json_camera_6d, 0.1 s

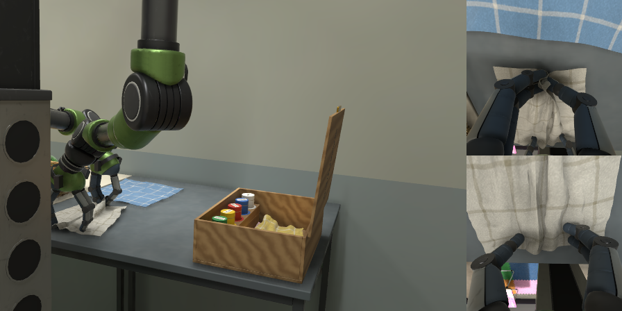R -421 172 1083, -4 98 18, 98 7 -19, 65, tips 0 -41 145, 12 37 147, -12 46 146. L -385 139 1268, -6 98 18, 94 12 -33, 0, tips 0 7 141, 12 -6 144, -12 -5 145. Base. Camera 1200, 5 -98 -18
{"right": {"position": [-0.421, 0.172, 1.083], "rotation": [0.199, -0.171, 0.965, 0.979, 0.075, -0.189], "gripper": 0.065, "thumb": [0.000, -0.041, 0.145], "index": [0.012, 0.037, 0.147], "middle": [-0.012, 0.046, 0.146]}, "left": {"position": [-0.385, 0.139, 1.268], "rotation": [0.340, -0.146, 0.929, 0.938, 0.118, -0.325], "gripper": 0.000, "thumb": [0.000, 0.007, 0.141], "index": [0.012, -0.006, 0.144], "middle": [-0.012, -0.005, 0.145]}, "base": [0.000, 0.000, 0.000]}

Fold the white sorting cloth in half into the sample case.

{"right": {"position": [-0.421, 0.175, 1.082], "rotation": [0.198, -0.169, 0.965, 0.979, 0.075, -0.188], "gripper": 0.035, "thumb": [0.000, -0.020, 0.141], "index": [0.012, 0.022, 0.144], "middle": [-0.012, 0.030, 0.145]}, "left": {"position": [-0.385, 0.139, 1.268], "rotation": [0.340, -0.146, 0.929, 0.938, 0.118, -0.325], "gripper": 0.000, "thumb": [0.000, -0.007, 0.134], "index": [0.012, 0.006, 0.138], "middle": [-0.012, 0.011, 0.137]}, "base": [0.000, 0.000, 0.000]}
